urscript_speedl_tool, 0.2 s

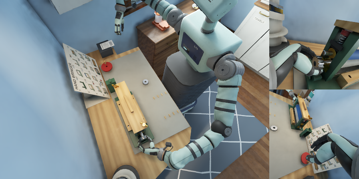R -122 559 714, -1 100 0, -42 0 -91, 23, tips 13 22 104, 17 58 105, 3 57 105. L 6 800 76, -38 43 82, 91 -1 42, 34, tips 12 -16 104, 17 -62 105, 3 -63 106. Base. Camera 875, -5 89 45, 100 6 0

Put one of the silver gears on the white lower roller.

speedl(in_tool([0.000, 0.000, 0.000, 0.00, 0.00, 0.00]), a=5) # right
rq_move(181) # right
set_thumb([0.000, 0.000, 0.000]) # right
set_index([0.000, 0.000, 0.000]) # right
set_middle([0.000, 0.000, 0.000]) # right
speedl(in_tool([0.003, -0.001, 0.010, 0.00, 0.00, 0.00]), a=5) # left
rq_move(196) # left
set_thumb([0.000, 0.000, 0.000]) # left
set_index([0.000, 0.000, 0.000]) # left
set_middle([0.000, 0.000, 0.000]) # left
set_base([0.000, 0.000, 0.00])
